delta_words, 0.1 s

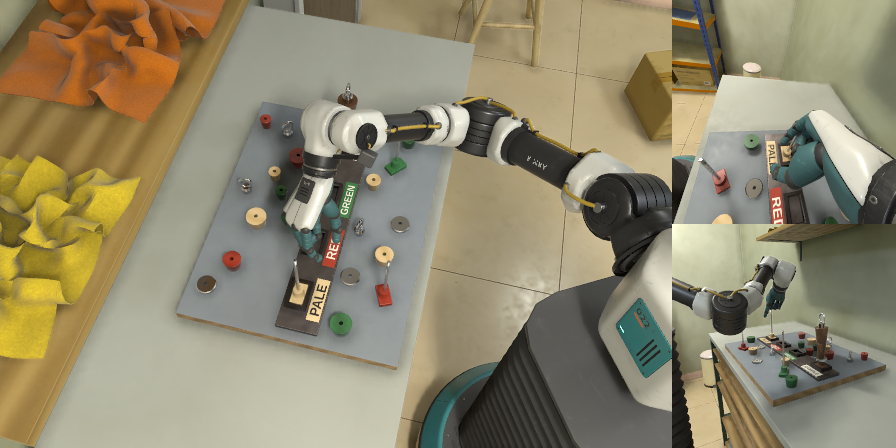R -16 991 548, 29 92 -26, -66 -1 -75, 20, tips 15 22 124, 15 71 126, 6 44 74, -10 40 66, -22 39 59. Base. Camera 1162, 0 86 52, 100 0 0

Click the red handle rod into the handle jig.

R right 20 down 30 ccw 10 tipright 1 close 1t500500500i500500500m500500500r500500500l500500499 B500500500
